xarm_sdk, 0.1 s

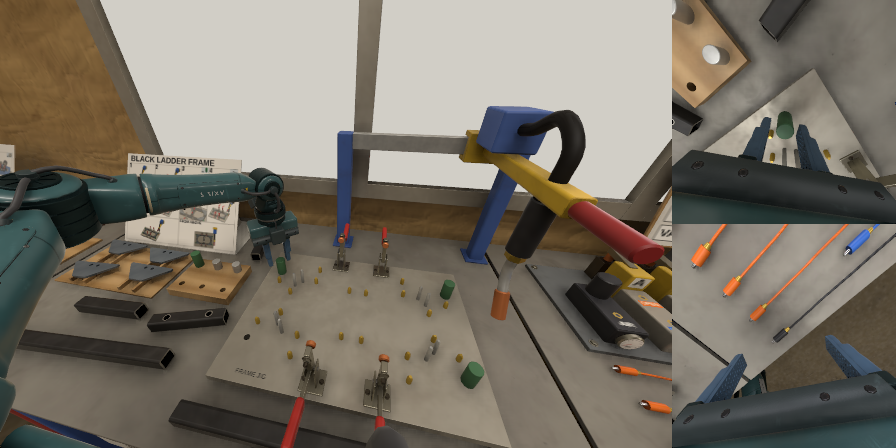R 192 -496 73, 1 0 -100, -50 -87 0, 110. L 532 251 66, 0 0 -100, 64 -77 0, 36. Base. Camera 117 17 464, 83 16 -54, 19 -98 0
right.set_servo_cartesian([192.4, -495.7, 72.7, -179.8, -0.6, -29.8])
right.set_gripper_position(850)
left.set_servo_cartesian([532.2, 251.2, 65.8, 180.0, 0.1, 39.9])
left.set_gripper_position(280)
base.move(0.0, 0.0, 0.0)

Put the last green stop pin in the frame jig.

right.set_servo_cartesian([192.3, -495.7, 72.8, -179.8, -0.6, -29.8])
left.set_servo_cartesian([530.0, 289.5, 85.8, 180.0, 0.1, 40.9])
base.move(0.0, -0.2, 0.0)
